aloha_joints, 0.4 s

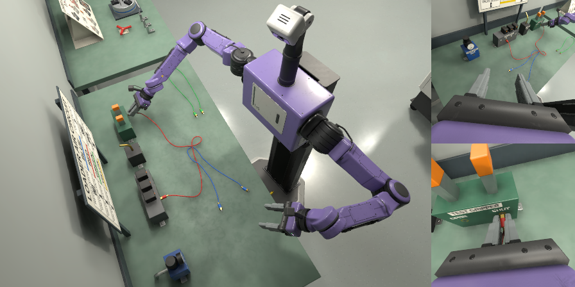R joints 92 90 59 94 36 19 51, 547 -568 915, 76 -14 -63, -18 -98 0, 12. L joints 137 112 65 124 96 86 -63, 415 334 1177, 45 -67 -58, -83 -56 0, 56. Torso joints 809. Base. Camera 692 521 2155, -27 -45 -85, -81 58 -5
[2.392, 1.947, 1.140, 2.162, 1.682, 1.495, -1.100, 0.60, 1.607, 1.563, 1.025, 1.643, 0.623, 0.337, 0.894, 0.13, 0.809, 0.000, 0.000, 0.000]

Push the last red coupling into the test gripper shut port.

[2.393, 1.933, 1.130, 2.154, 1.686, 1.484, -1.096, 0.60, 1.606, 1.529, 1.020, 1.605, 0.617, 0.318, 0.926, 0.00, 0.809, 0.000, 0.000, 0.000]
